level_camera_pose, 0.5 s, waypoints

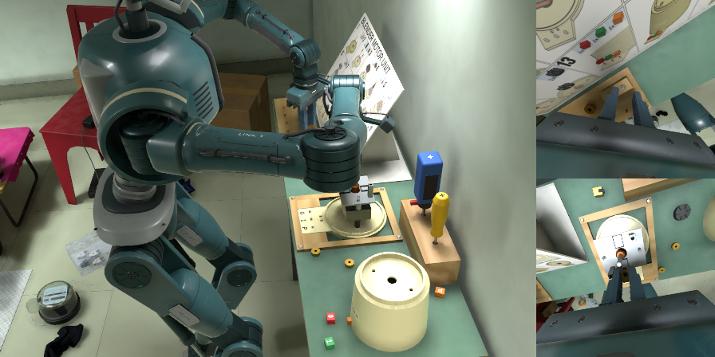R 112 794 977, 0 100 0, 7 0 -100, 13. L 45 882 1315, 0 100 1, -66 0 -75, 25. Base. Camera 1734, -4 63 77, 100 7 0
R528698494500600500507500400013 L511720579500600501434500425025 B500500500

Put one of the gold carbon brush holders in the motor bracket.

R528703495500600500508500400000
